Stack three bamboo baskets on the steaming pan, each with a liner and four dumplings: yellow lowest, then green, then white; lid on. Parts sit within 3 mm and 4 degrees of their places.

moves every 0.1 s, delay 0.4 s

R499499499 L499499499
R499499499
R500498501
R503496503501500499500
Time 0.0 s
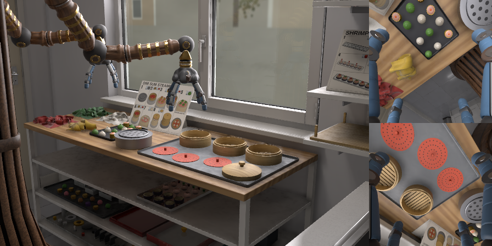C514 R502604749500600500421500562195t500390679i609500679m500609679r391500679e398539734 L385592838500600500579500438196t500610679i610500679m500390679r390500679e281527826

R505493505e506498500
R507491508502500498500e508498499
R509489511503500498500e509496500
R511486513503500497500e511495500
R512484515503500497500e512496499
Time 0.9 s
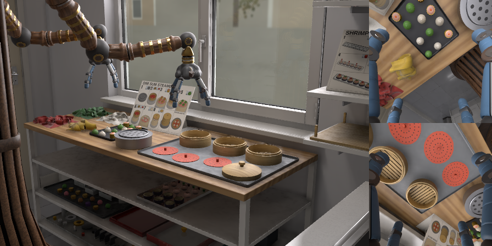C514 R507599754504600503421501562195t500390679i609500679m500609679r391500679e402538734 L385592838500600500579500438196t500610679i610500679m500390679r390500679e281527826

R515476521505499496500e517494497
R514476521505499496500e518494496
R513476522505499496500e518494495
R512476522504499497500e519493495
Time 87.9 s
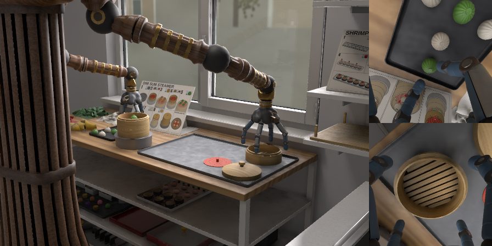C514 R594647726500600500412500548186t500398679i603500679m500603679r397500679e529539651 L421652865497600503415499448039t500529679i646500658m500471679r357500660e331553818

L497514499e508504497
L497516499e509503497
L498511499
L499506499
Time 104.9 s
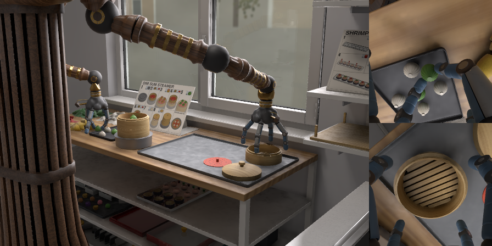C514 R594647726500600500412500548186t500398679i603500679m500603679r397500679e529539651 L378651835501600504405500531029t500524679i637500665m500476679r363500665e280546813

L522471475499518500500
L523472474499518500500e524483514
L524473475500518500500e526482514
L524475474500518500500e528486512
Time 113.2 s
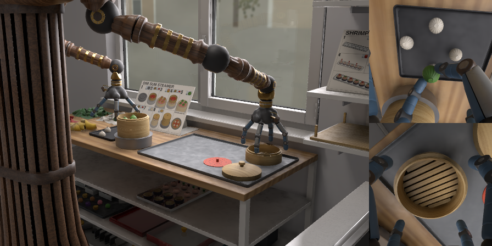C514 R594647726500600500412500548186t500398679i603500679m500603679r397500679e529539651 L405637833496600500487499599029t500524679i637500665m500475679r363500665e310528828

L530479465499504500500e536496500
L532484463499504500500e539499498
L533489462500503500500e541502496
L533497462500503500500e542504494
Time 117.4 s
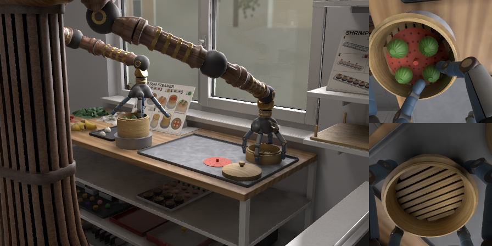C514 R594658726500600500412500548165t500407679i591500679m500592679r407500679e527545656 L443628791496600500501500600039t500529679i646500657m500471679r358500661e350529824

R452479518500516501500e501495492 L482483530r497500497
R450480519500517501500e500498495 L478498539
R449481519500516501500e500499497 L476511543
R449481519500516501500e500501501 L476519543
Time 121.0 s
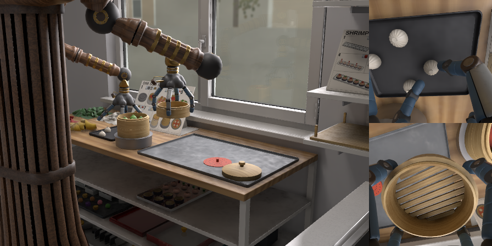C514 R486613769500600500520500598165t500407679i591500679m500592679r407500679e524549671 L411652852496600500501500600044t500532679i646500658m500469679r356500660e323537826

R449502518501504500500e481509540
R449502518500504500500e478510540
R450502519500504500500e476508541
R450502518501504500500e475507538
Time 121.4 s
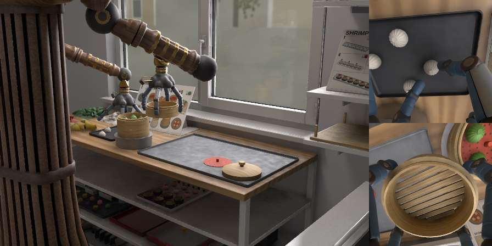C514 R469614775500600500525500597165t500407679i591500679m500592679r407500679e520552682 L411652851496600500501500600044t500532679i646500658m500469679r356500660e323537826

R452502517501504501500e475507535
R462501514501503501500e479505528
R473501509501502500500e484503520
R487503504
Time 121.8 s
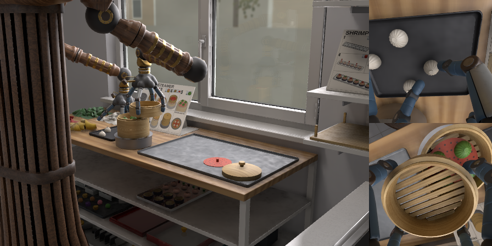C514 R447616784501600500531500595165t500407679i591500679m500592679r407499679e511556699 L411652852496600500501500600044t500532679i646500658m500469679r356500660e323537826

R496506500
R501507498
R501507498
R501505499
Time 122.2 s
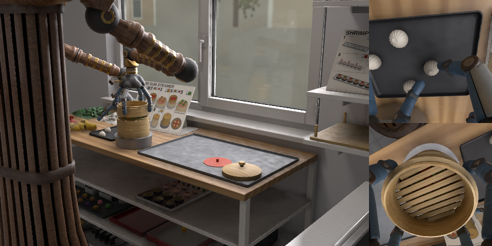C514 R432617790501600500535500594165t500407679i591500679m500592679r407499679e502558712 L411652852496600500501500600044t500532679i646500658m500469679r356500660e323537826

R500503499t500502500i494499501m500495501r506500501
Rt500501500i498500500m500498500r502500500
R500500498t500499500i501500500m500501500r499500500
Rt500499500m500502500r498500500
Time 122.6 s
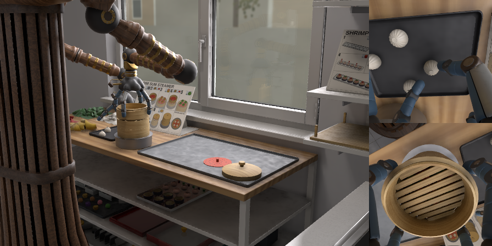C514 R432621790500600500535500594165t500407679i591500679m500592679r407499679e500560712 L411652851496600500501500600044t500532679i646500658m500469679r356500660e323537826

Rt500498500i502500500m500502500r498500500
Rt500497500i503500500m500503500r498500500
Rt500495500i507500500m500506500r495500500
R500499499r496500500
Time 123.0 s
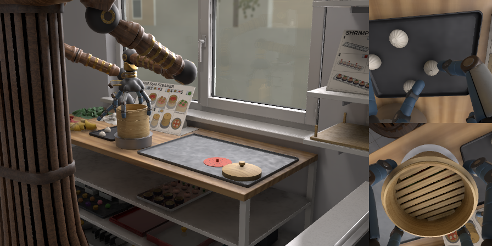C514 R432621790500600500535500594167t500406679i592500679m500593679r406500679e500560712 L411653852496600500501500600044t500532679i646500658m500469679r356500660e323537826

hold
hold
hold
hold
R500497499
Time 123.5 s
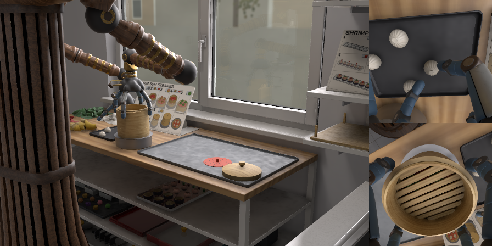C514 R432621790500600500535499594179t500400679i599500679m500599679r401500679e500560712 L411653852496600500501500600044t500532679i646500658m500469679r356500660e323537826

R500489499
R501478498
R503468497e509480507
R506463494t500505500i497500500m500498500r503500500e517466508
R516468487t500511500i491500500m500492500r508500500e522470497
R527479480t500513500i487500500m500488500r512500500e527473483
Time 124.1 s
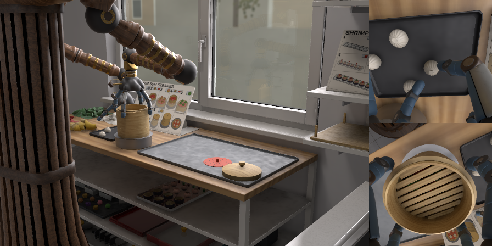C514 R432619790500600500535499594179t500400679i599500679m500599679r401500679e500560712 L411653852496600500501500600044t500532679i646500658m500469679r356500660e323537826

R537491474i487500500m500488500r512500500e531476470
R542500470t500505500i487500500m500488500r512500500e529485461
R544507469t500503500i487500500m500488500r512500500e524498455
R542511470t500504500i487500500m500488500r512500500e519502454
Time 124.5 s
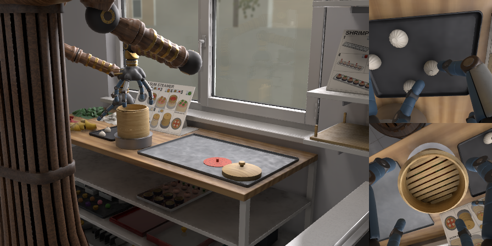C514 R435606788501600501535499594172t500405679i596500679m500597679r404500679e507549713 L411653852496600500501500600044t500532679i646500658m500469679r356500660e323537826

R541514471t500506500i488500500m500488500r512500500e515503454
R541515471t500508500i488500500m500488500r512500500e513502454
R540517471t500509500i488500500m500488500r512500500e510502455
R540518472499501500500t500509500i488500500m500488500r512500500e508501456
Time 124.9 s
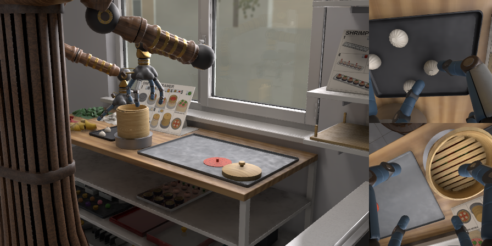C514 R453605776500600501535499594147t500415679i580500679m500582679r418500679e520543696 L411653851496600500501500600044t500532679i646500658m500469679r356500660e323537826

R539519472t500509500i488500500m500488500r512500500e505501458
R540520472t500511500i488500500m500488500r512500500e504500459
R539521472t500512500i488500500m500488500r512500500e500504460
R538521473t500512500i488500500m500488500r512500500e496510460
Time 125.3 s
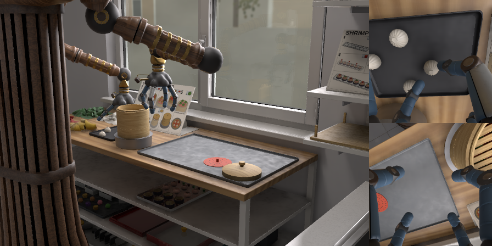C514 R473613762500600501535499594122t500425679i564500679m500566679r434500679e526544669 L411652851496600500501500600044t500532679i646500658m500469679r356500660e323537826

R538521473t500512500i488500500m500488500r512500500
R538522473t500512500i488500500m500488500r512500500
R538523473t500512500i488500500m500487500r512500500
R537523474t500512500i488500500m500487500r513500500
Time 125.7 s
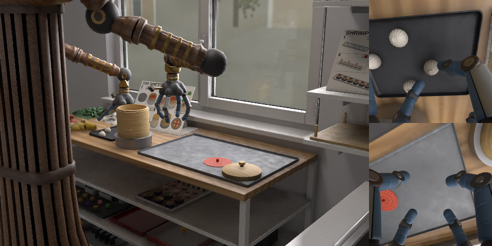C514 R488621751499600500536500593098t500436679i552500679m500554679r446500679e527545654 L411652851496600500501500600044t500532679i646500658m500469679r356500660e323537826

R537523474t500512500i488500500m500487500r513500500e496498476
R537524473t500512500i488500500m500487500r513500500e496497478
R537524474t500512500i494500500m500494500r506500500e495500481
R536524474t500512500i495500500m500494500r506500500e495502484
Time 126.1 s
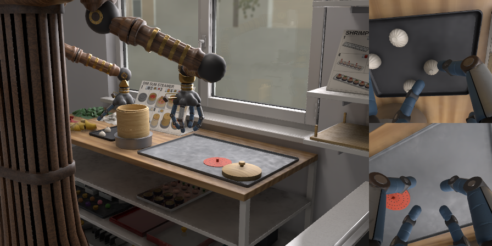C514 R507632738499600500536500593065t500453679i536500679m500538679r462500679e524547634 L411652851496600500501500600044t500532679i646500658m500469679r356500660e323537826

R535524475t500507500i498500499m500497499r503500499e495502486
R533524476t500502498i493500497m500492497r508500497e495503489
R526520481t500502500i499500500m500499500r501500500
R518515486t500502499i499500499m500498499r502500499
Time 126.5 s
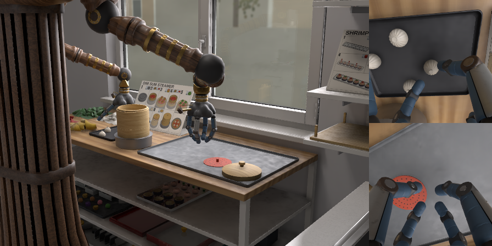C514 R522642728499600500536500593040t500466679i525500679m500526680r474500679e522547626 L411652851496600500501500600044t500532679i646500658m500469679r356500660e323537826

R508507493t500505499i496500498m500496498r504500498
R501501498t500505498m500495497r506500497
Rt500500501i503500501m500502501r498500501
Rt500500501i500500501m501500500r500501500
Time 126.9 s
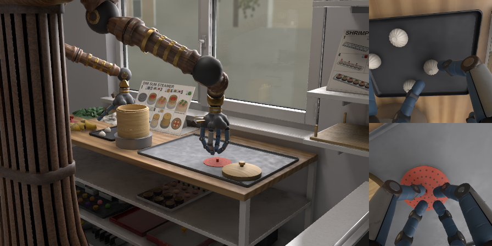C514 R536653718499600500536500593028t500473678i521500678m500520678r479500678e520548621 L411652851496600500501500600044t500532679i646500658m500469679r356500660e323537826

Rt500501499i498500499m500498499r502500499
Rt500501500i502500501m500503501r497500501
Rm500504502r496500502
hold
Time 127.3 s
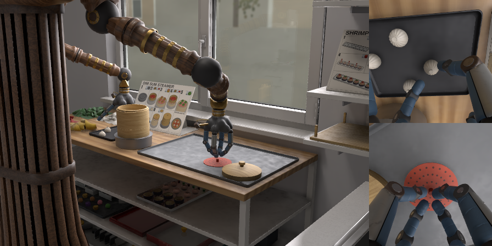C514 R539655717500600500536500593021t500477677i518500676m500518676r482500676e519548620 L411652851496600500501500600044t500532679i646500658m500469679r356500660e323537826

Rt500500501
Ri501500501
hold
hold
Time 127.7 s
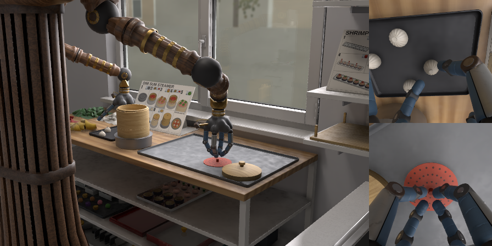C514 R539655717500600500536500593023t500477678i520500677m500520678r480500678e519548620 L411652851496600500501500600044t500532679i646500658m500469679r356500660e323537826

R498503500
R498508501
R498512501
R499513500
R499509499
R499504499
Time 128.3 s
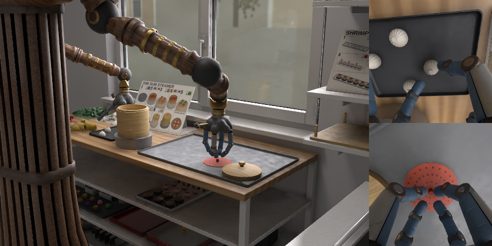C514 R539655717500600500536500593025t500477679i523500679m500522679r478500679e519549620 L411652851496600500501500600044t500532679i646500658m500469679r356500660e323537826

hold
hold
Rt500503500i497500500m500497500r503500500
Rt500505500i495500500m500495500r505500500
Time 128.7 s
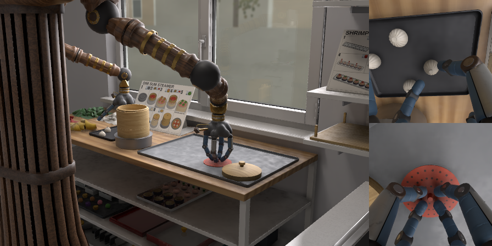C514 R538661717500600500536500593025t500477679i523500679m500522679r478500679e518552621 L411652851496600500501500600044t500532679i646500658m500469679r356500660e323537826

Rt500505500i495500500
Rt500505500i494500500m500495500r505500500
Rt500505500i494500500m500495500r505500500
Rt500505500i494500500m500495500r505500500
Rt500505500i494500500m500494500r506500500
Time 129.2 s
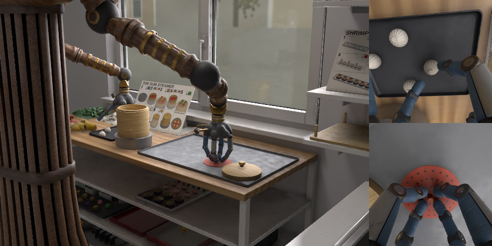C514 R538661717500600500536500593021t500480679i521500679m500520679r479500679e518552621 L411652851496600500501500600044t500532679i646500658m500469679r356500660e323537826

Rt500500499i493500499m500499499r500500499
Rt500503498i495500497m500495497r505500497
Rt500506496i492500494m500491494r509500494
R499499500t500506497i493500495m500492495
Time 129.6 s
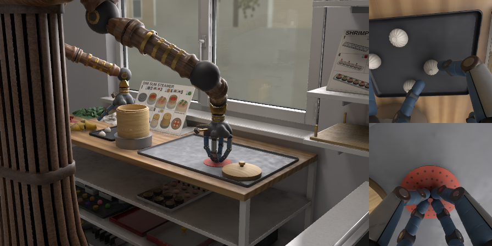C514 R538661717500600500536500593010t500486679i514500680m500515680r484500680e518552621 L411652851496600500501500600044t500532679i646500658m500469679r356500660e323537826

R498492500m500492496
R497484501r508500496
R490477506e506490503
R480473512e507490507
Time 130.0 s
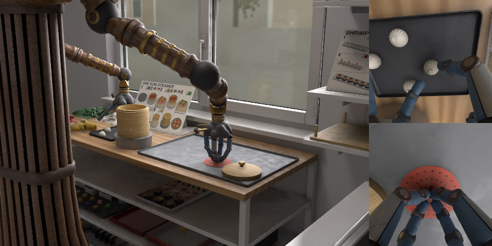C514 R538661717500600500536500593008t500486679i513500679m500514679r485500679e518552621 L411652851496600500501500600044t500532679i646500658m500469679r356500660e323537826

R471470519e507493511
R465468522e508494515
R463466524
R463466525
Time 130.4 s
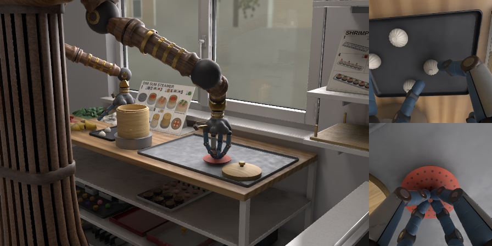C514 R537656718500600500536500593008t500487679i513500679m500514679r485500679e519549621 L411652851496600500501500600044t500532679i646500658m500469679r356500660e323537826

R462468525
R461469525
R460470525e508497532
R460470525e508496535
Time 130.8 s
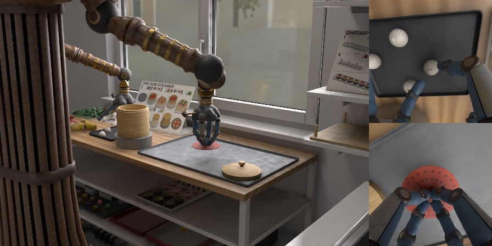C514 R523642727500600500536500593008t500487679i513500679m500514679r485500679e522546625 L411652851496600500501500600044t500532679i646500658m500469679r356500660e323537826

R460471526500499500500e506498538
R459473527e504499541
R459474527e502500544
R459475527e500500546
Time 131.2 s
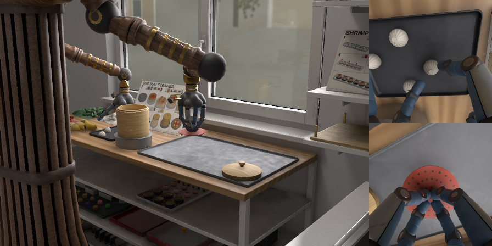C514 R505627740500600500536500593008t500487679i513499679m500514679r485500679e526545640 L411652851496600500501500600044t500532679i646500658m500469679r356500660e323537826

R458477527e498500548
R457478527e496499550
R456480528e493499552
R456482529e490499552
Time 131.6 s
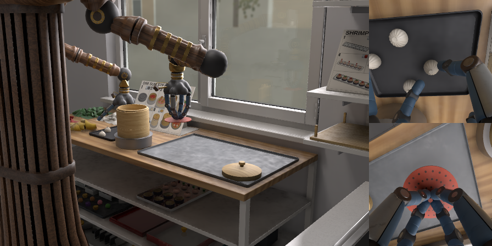C514 R490616750501600500535500594007t500487678i513499679m500514679r485500679e527544653 L411652851496600500501500600044t500532679i646500658m500469679r356500660e323537826

R456486529e486500553
R455489529e483500553
R455493529e480501551
R455498529e477502549
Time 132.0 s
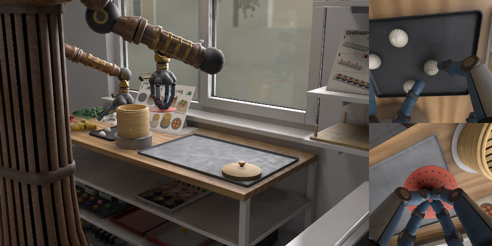C514 R472607763500600500535500594007t500487678i513499679m500514679r486500679e526543674 L411652851496600500501500600044t500532679i646500658m500469679r356500660e323537826

R455505529e474505545
R458510527e473506540
R467512521e477506530
R478512513
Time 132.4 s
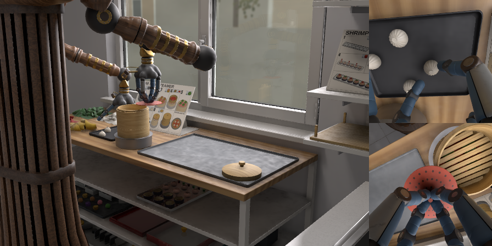C514 R452602776500600499535500594007t500487678i513499679m500514679r486500679e519543697 L411652852496600500501500600044t500532679i646500658m500469679r356500660e323537826

R490507506
R497502500
R501499498t500503498i493502496r507501496
hold
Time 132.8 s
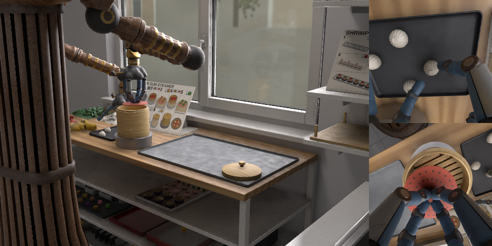C514 R435606788501600499535501594007t500487678i513499679m500514679r486499679e508545715 L411653852496600500501500600044t500532679i646500658m500469679r356500660e323537826

hold
hold
hold
R501500498
